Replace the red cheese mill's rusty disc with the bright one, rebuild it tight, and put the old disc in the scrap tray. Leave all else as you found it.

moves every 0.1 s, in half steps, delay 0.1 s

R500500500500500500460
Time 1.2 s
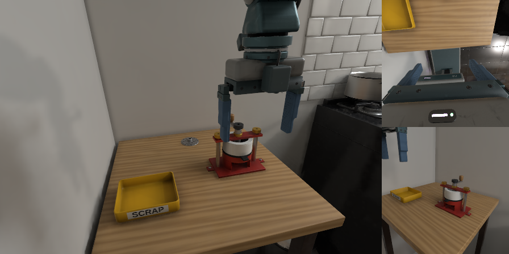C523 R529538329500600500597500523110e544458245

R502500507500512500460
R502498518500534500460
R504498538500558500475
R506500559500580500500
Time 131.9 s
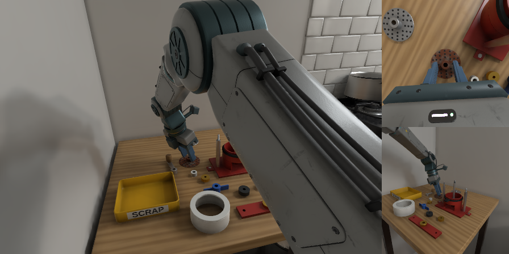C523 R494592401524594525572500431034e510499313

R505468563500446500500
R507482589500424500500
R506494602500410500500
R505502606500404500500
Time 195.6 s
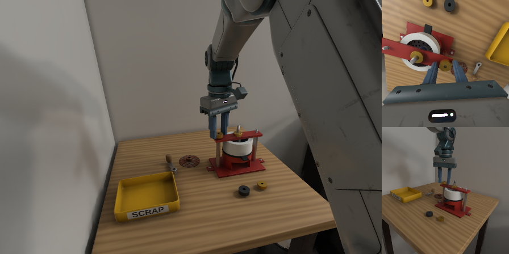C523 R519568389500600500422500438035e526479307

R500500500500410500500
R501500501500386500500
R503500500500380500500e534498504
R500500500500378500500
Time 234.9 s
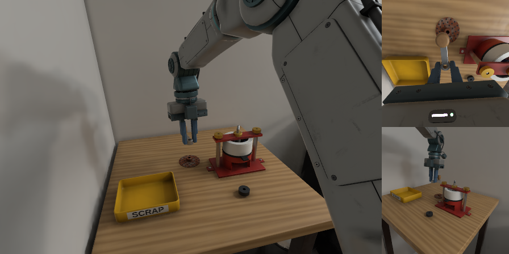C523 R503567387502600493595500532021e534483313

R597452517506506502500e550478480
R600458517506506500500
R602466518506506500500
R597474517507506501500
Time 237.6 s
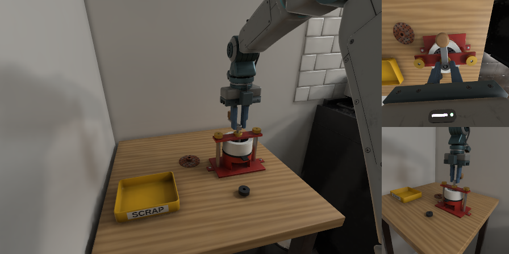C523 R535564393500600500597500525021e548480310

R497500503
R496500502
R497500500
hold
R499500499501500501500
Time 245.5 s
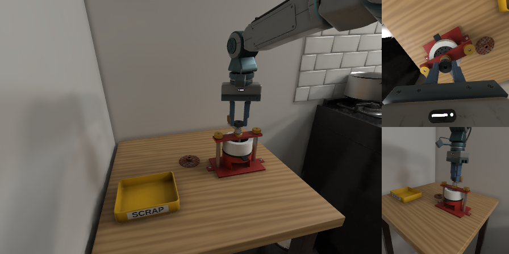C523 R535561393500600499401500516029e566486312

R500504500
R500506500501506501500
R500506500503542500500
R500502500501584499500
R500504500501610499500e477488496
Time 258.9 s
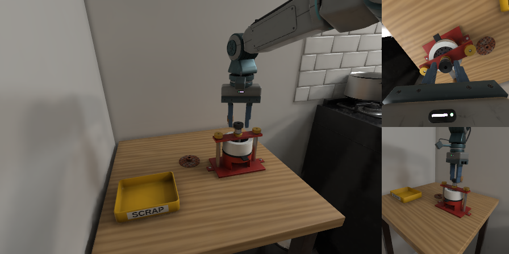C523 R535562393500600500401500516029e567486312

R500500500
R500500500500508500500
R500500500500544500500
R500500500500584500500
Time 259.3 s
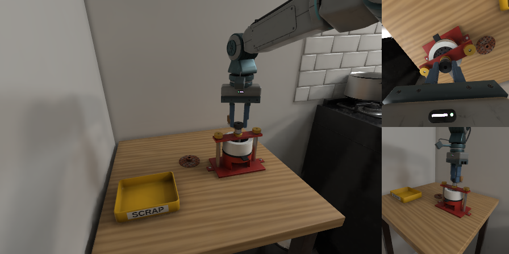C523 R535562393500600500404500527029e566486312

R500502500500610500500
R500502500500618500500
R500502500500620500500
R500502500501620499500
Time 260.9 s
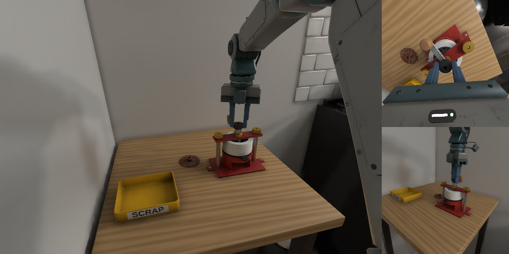C523 R535562393499600500582501442029e543479309

R501500499499622499500
R500502497499622499500
R500502497499622499500
R499502499499622499500e479502503
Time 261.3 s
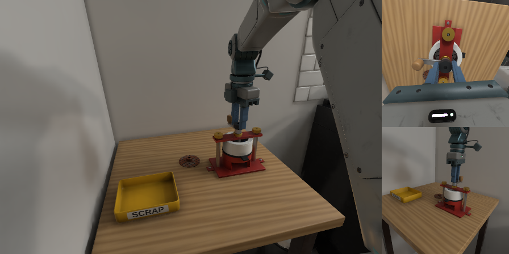C523 R535563393499600501520501402029e537479308

R499502499499620499500
R500502500499620499500
R500502500499616499500
R500502500499606499500
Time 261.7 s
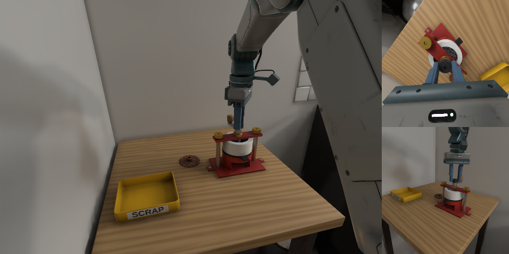C523 R535563393500600501440500420029e533479309

R500502500499568499500
R500502500499526499510
hold
R500500500500500500500
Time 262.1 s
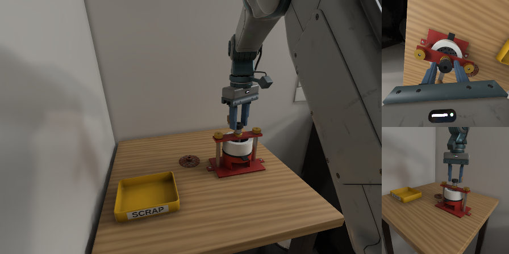C523 R535563393500600500419500441039e530480309

hold
R500498500500492500500
R500500500500452500500
R500500500499410501500
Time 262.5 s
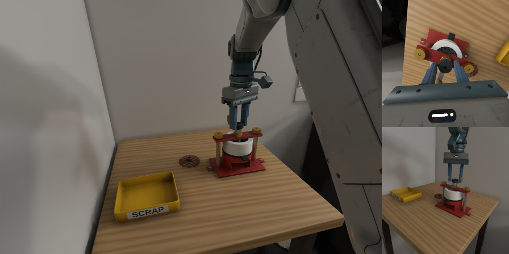C523 R535563393500600500427500432039e531479309

R503500500499384501500
R501500501500380500500
R500500500500378500500
R500498500500378500500
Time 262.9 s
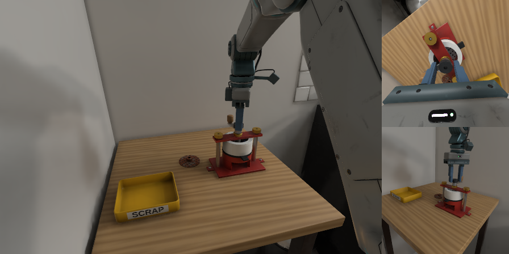C523 R535563393500600500512500401039e536479309

R500498500500378500500
R500498500500380500500
R500500500499380501500
R500500500499378501500
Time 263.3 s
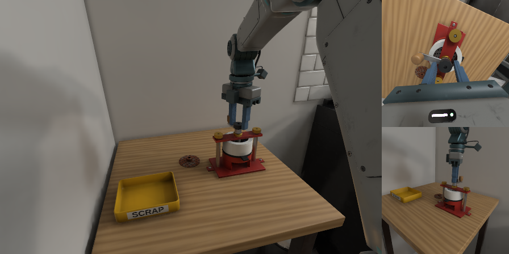C523 R535562393500600500576500435039e541479309

R500500500500378500500e533502502
R499500499500378500500
R500500500500380500500
R500502500500380500500
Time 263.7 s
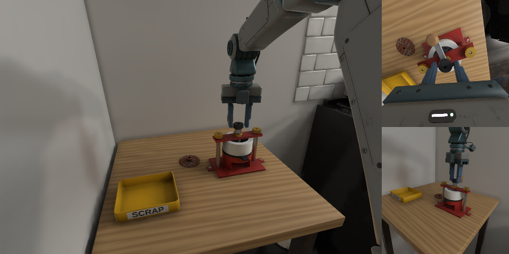C523 R535563393500600500599500516039e548479309

R500500500500378500500
R500500500499378499500
R500500500499378499500
R499500499499380501500
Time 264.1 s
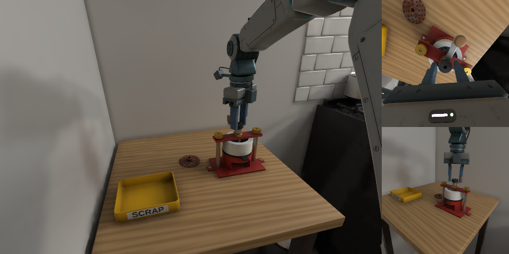C523 R535563393500600500553500585039e553480310

R501500499499380501500
R500502500500380500500
R500500500500378500500e536512505
R500498500500386500500
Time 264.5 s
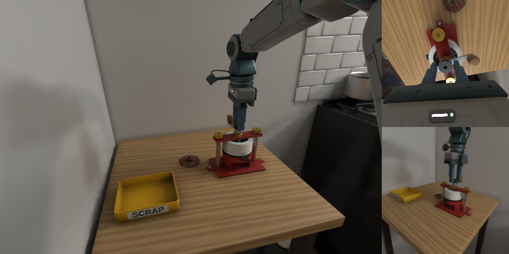C523 R535563393500600500470500595039e559482311

R503500500499428501500
R499500499500472500500
R497500500
R500500500500500500500
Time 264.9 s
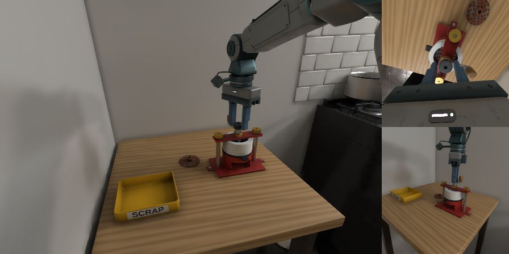C523 R535563393500600500441500581039e561483311

hold
R500500500
R500498500500500500482
R500500500
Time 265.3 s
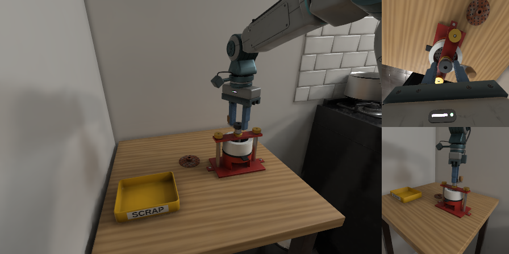C523 R535563393500600500441500581034e561483311

hold
hold
R500500500500508500500
R500500500500548500500
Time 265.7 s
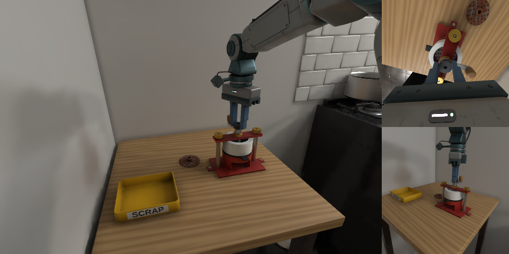C523 R535563393500600500443500582029e561483311

R500500500500590500500
R500502500500614500500
R500502500501620499500
R500502500501622499500
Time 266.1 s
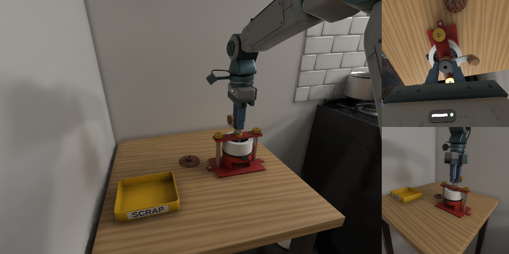C523 R535563393500600500511500599029e556481311

R500502500501622499500
R500502500501622499500
R500502500501622499500
R500502500501622499500
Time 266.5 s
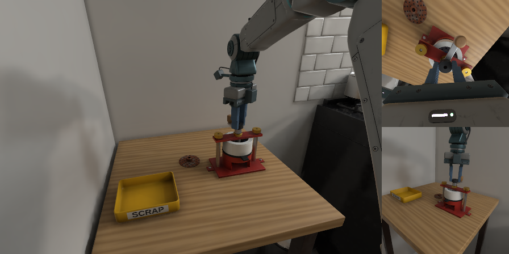C523 R535563393499600500588501547029e550480310

R500500500500620497500
R501500499500620497500e477498499
R501500499500622497500
R501500499500622497500
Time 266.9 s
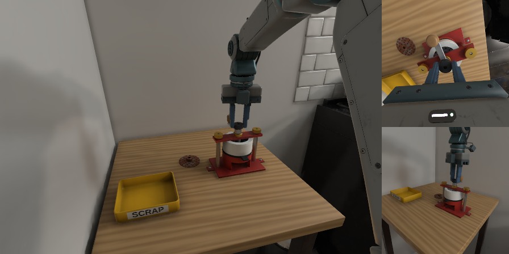C523 R535563393499600500597501474029e545479309

R501502499500622497500
R501502499500622497500
R501502499499622499500
R501502499499620499500
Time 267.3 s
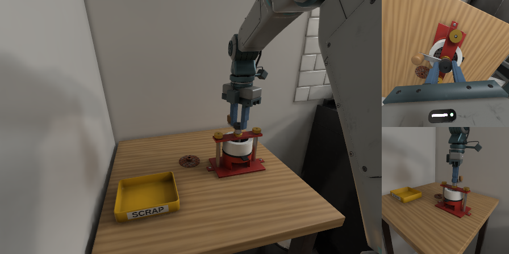C523 R535563393499600501543501410029e539479309

R500502500499620499500
R500502500499622499500
R500502500499622499500
R499502499499620499500
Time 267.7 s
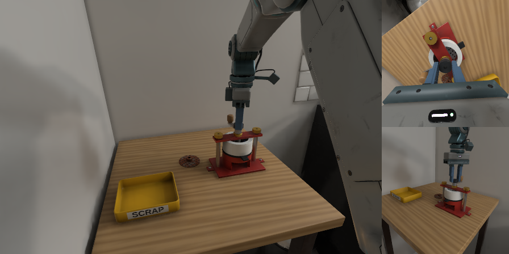C523 R535563393500600501460501408029e534479308

R499502499499612499500
R499502499499574499500
R500502500499530499510
hold
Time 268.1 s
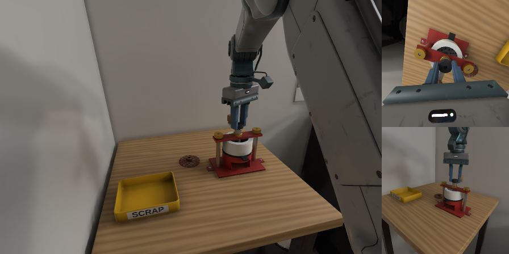C523 R535563393500600501419500442039e530480309

hold
hold
R501498499500492500500
R500498500499452501500e520496499
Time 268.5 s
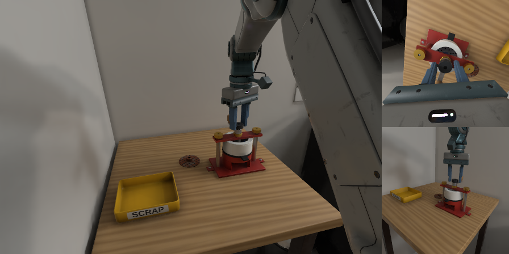C523 R535563393500600500420500440039e530480309

R500498500499410501500
R501500501500386500500
R500500500500380500500
R500500500499378501500
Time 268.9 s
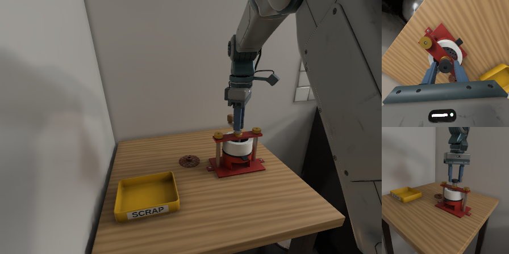C523 R535563393500600500490500401039e535479309

R501500501499378501500
R500500500500378500500
R499498499500378500500
R500498500499378501500
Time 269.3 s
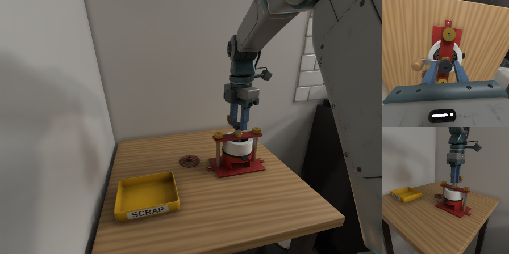C523 R535563393500600500561500421039e540479309

R501500501499380501500
R500502500500380500500
R499500499500378500500
R499500499500378500500e533504502
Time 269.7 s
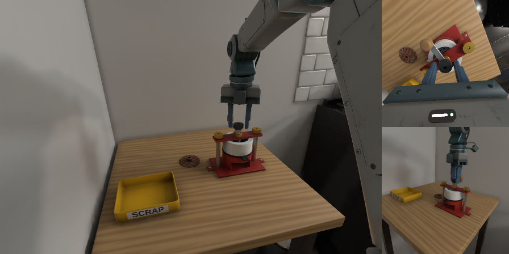C523 R535563393500600500600500494039e545479309

R500500500499378501500
R500500500499380501500
R500498500500380500500
R500500500500378500500
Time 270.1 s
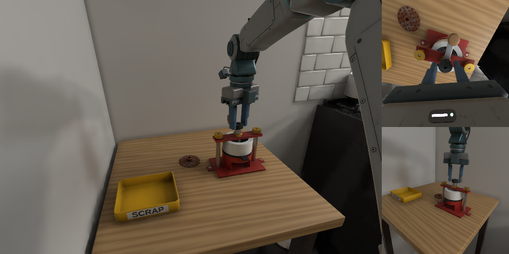C523 R535563393500600500570500572039e552480310

R500500500500378500500
R500500500500380500500
R500500500500380500500
R500500500500380500500
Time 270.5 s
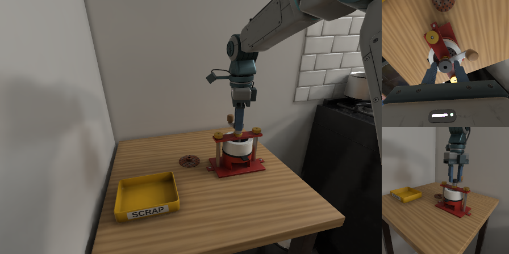C523 R535563393500600500492500600039e557482311

R500500500499388501500
R500500500499426501500
R500500500500470500500
hold
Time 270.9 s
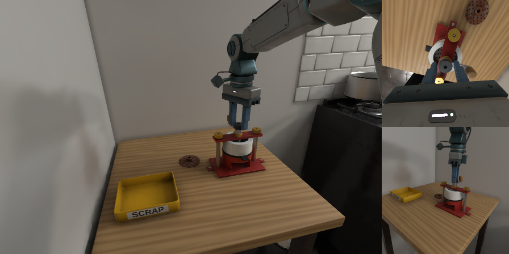C523 R535563393500600500441500581039e561483311

hold
R500500500500500500482
hold
hold
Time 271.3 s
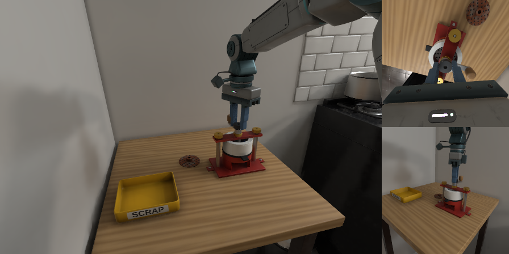C523 R535563393500600500441500581029e561483311

hold
R500500500500508500500
R500500500500546500500
R500500500500588500500e486492498
R500500500500612500500
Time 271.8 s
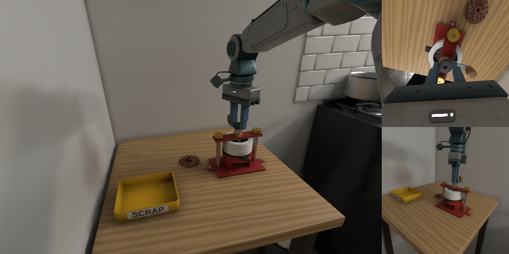C523 R535563393500600500459500591029e559482311

R500500500501618499500
R501500499501622499500
R501500499501622499500
R501500499501622499500
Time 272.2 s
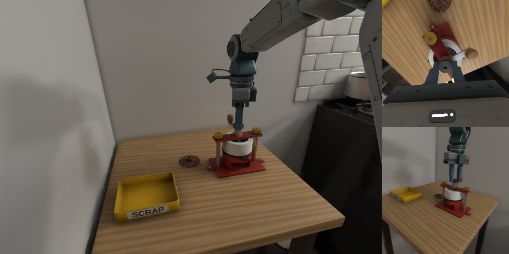C523 R535563393499600500541500591029e553480310

R501500499501622499500
R501500499500622497500
R501500499500620497500
R501500499500620497500
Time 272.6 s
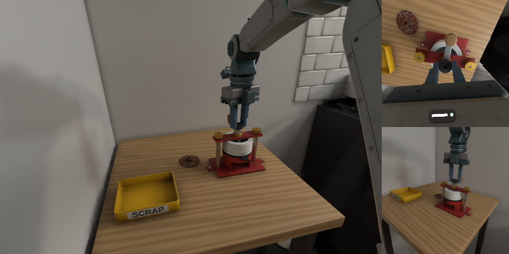C523 R535563393499600500596501529029e547479309

R500500497500622497500
R500500497500622497500
R500500497500622497500e479500500
R501500499499622499500
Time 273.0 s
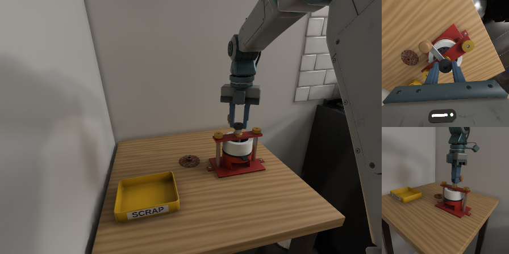C523 R535563393499600500584501446029e542479309

R500500500499620499500
R500500500499620499500
R500500500499622499500
R500500500499622499500
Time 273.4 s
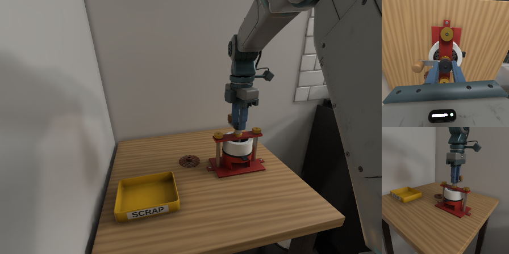C523 R535563393499600501515501401029e537479309

R500500500499622499500
R500500500499620499500
R500500500499610499500
R499500501500572500500
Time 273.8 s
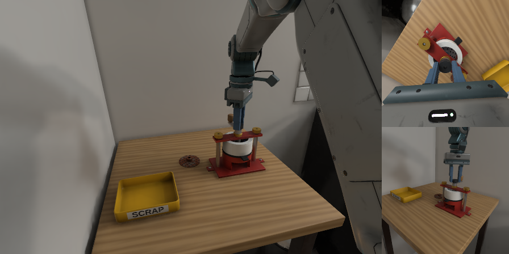C523 R535563393500600500437500423029e531479309

R499500501500532500500
hold
hold
R500500500500504500515
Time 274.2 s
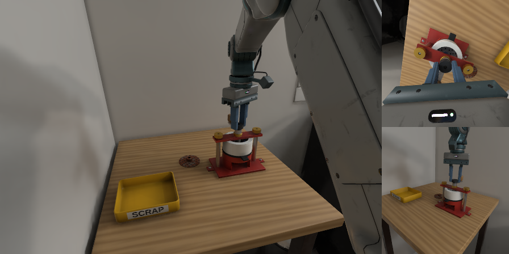C523 R535563393500600500422500437029e530480309

hold
hold
hold
R500498500
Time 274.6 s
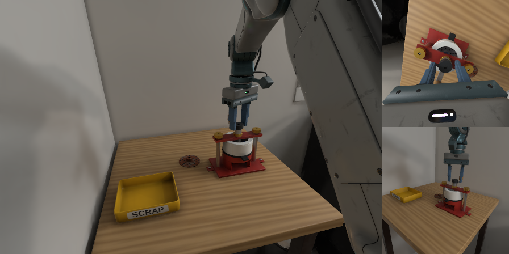C523 R535563393500600500421500438044e530480309

R500482500
R494468500500498500492
R475464502497480497500
R449476506494458495500
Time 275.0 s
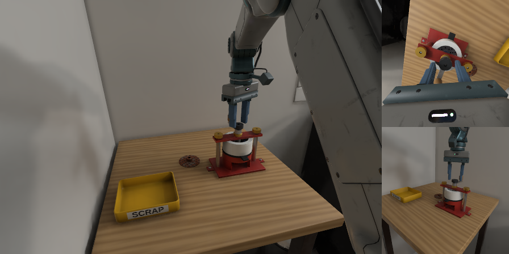C523 R535559393500600500422500437036e530479308

R420502512491434489500
R405526514489418485500
R398548516492408482500
R403560516495408482500
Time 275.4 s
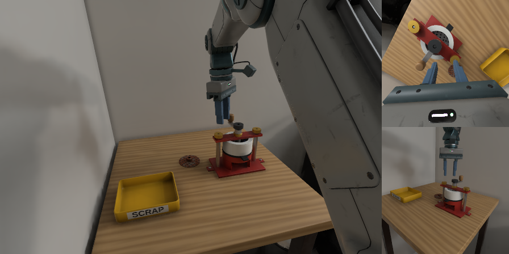C523 R518560395510599496461500408036e522485313

R412570515498408482500
R420580517500408482500
R434592517503408481500
R450596514507410483500e473518506
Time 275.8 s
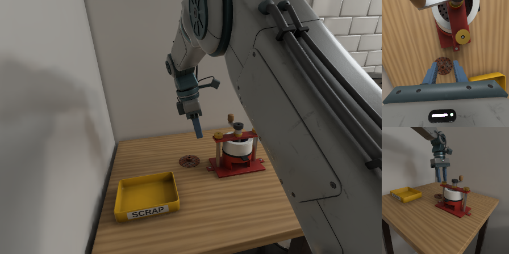C523 R500576399523597506526500403036e512492316

R469580510508424485500
R486558506508442491500
R497530503504468496500
R499510501503488500500
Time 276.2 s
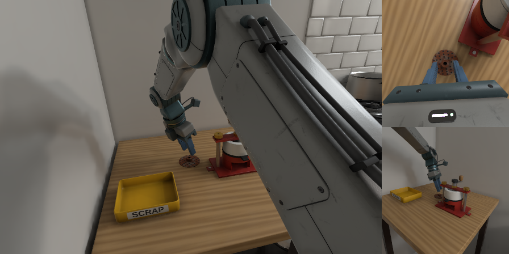C523 R495591400525594523568500427036e510493316

hold
hold
R501498499500500500500
hold
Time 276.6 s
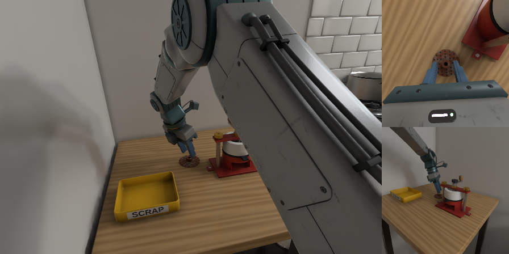C523 R495591400524594524570500429036e510493316

R500506500
R500520500
R500530500
R500528500
R500520500
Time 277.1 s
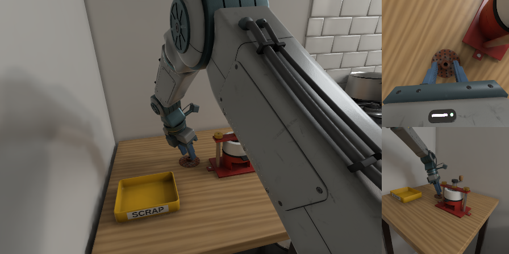C523 R495595401524594524570500429036e509495317

hold
hold
hold
R500500500500500500475
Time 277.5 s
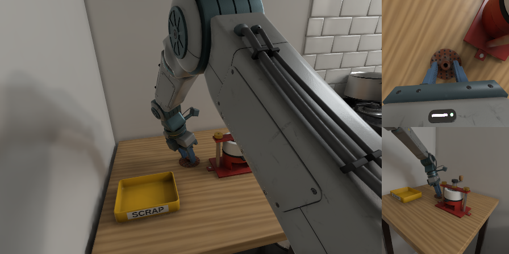C523 R495597401524594524570500429036e509495317

hold
hold
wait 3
R501484499
R498468496500498500500
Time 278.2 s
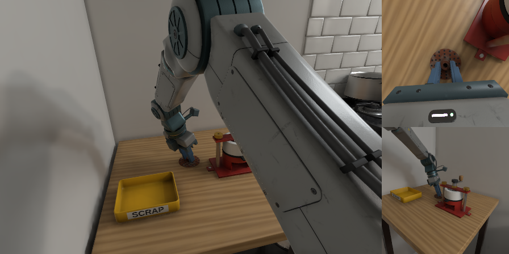C523 R495596401524594524570500429021e509495317

R488452481500484500500
R474450460500464500500
R458452439500444500500
R449462422499430499500
